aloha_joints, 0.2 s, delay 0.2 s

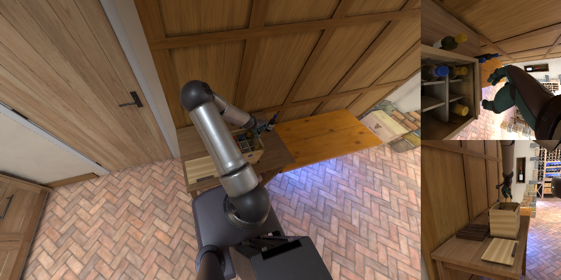R joints -16 63 -50 111 -13 -2 40, 441 -300 261, -33 -36 -87, 75 -66 -1, 46, tips 14 16 124, 24 78 126, 7 77 126, -10 41 66, -22 39 59. Torso joints 879. Base. Camera 11 136 992, 53 -14 -84, -26 -97 0
[-0.274, 1.092, -0.866, 1.934, -0.234, -0.029, 0.698, 0.48, 0.014, 0.016, 0.124, 0.024, 0.078, 0.126, 0.007, 0.077, 0.126, -0.010, 0.041, 0.066, -0.022, 0.039, 0.059, 0.879, 0.000, 0.000, 0.000]

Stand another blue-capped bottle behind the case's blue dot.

[0.124, 1.098, -0.598, 1.549, -0.237, 0.104, 0.655, 0.48, 0.015, 0.016, 0.124, 0.024, 0.078, 0.126, 0.007, 0.078, 0.126, -0.010, 0.041, 0.066, -0.022, 0.039, 0.059, 0.879, 0.000, 0.000, 0.000]
